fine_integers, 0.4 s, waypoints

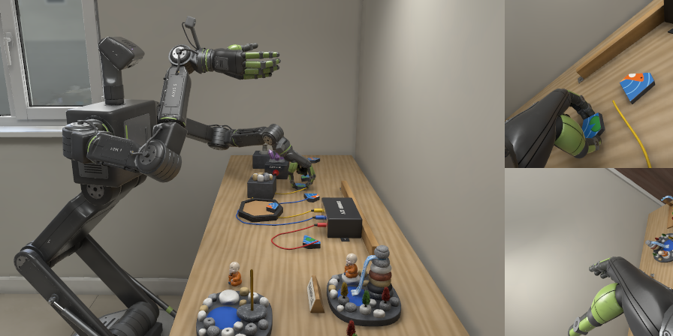R 558 -94 535, 72 67 15, 69 -69 -23, 96, tips 15 -12 123, 21 106 124, 4 106 125, -13 107 122, -28 104 102. L 577 361 22, 1 1 -100, -95 -32 -1, 35, tips 15 -20 124, 23 -69 125, 6 -72 125, -10 -41 59, -21 -40 53. Base. Camera 906 -1349 579, -28 92 -27, 96 29 -1
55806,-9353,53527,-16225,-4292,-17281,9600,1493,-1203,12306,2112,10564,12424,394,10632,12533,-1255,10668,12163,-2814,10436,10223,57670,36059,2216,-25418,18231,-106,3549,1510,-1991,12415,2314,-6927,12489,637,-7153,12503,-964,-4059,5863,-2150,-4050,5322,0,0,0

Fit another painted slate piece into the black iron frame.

55811,-9429,53549,-16208,-4287,-17290,9600,1492,-1200,12307,2113,10562,12425,393,10631,12533,-1256,10666,12164,-2814,10434,10224,59498,33479,7216,-21762,20675,-1450,2078,1595,-2661,12314,2290,-6720,12436,626,-6845,12442,-1059,-4221,5702,-2122,-4053,5306,-21,56,1
